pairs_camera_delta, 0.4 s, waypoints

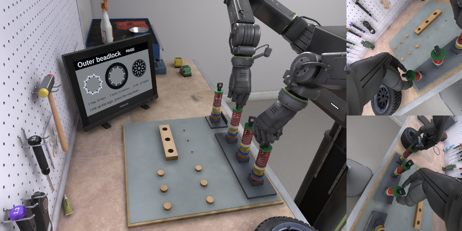R 213 -45 805, -1 62 78, -8 78 -62, 15, tips 12 20 104, 13 59 106, 5 36 61, -9 33 55, -18 34 49. L 248 62 652, 25 76 60, 95 -31 0, 16, tips 13 -19 105, 13 -59 106, 5 -37 62, -8 -34 54, -18 -33 50. Base. Camera 601, 3 -82 -57

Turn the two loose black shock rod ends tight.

R: position x=+0 y=+0 z=+0 rotation rx=+1.1 ry=-44.9 rz=-31.5 grip=+1 thumb thumb_x=+0 thumb_y=+0 thumb_z=+0 index index_x=+0 index_y=+0 index_z=+0 middle middle_x=+0 middle_y=+1 middle_z=+1 ring ring_x=+0 ring_y=+0 ring_z=-1 little little_x=+0 little_y=-1 little_z=+1 | L: position x=+0 y=+0 z=+0 rotation rx=+1.4 ry=-45.5 rz=-31.1 thumb thumb_x=+0 thumb_y=+0 thumb_z=+0 middle middle_x=+0 middle_y=+0 middle_z=+0 ring ring_x=+0 ring_y=+0 ring_z=+1 little little_x=+0 little_y=-1 little_z=+0 | base forward=+0 left=+0 turn_left=+0.0
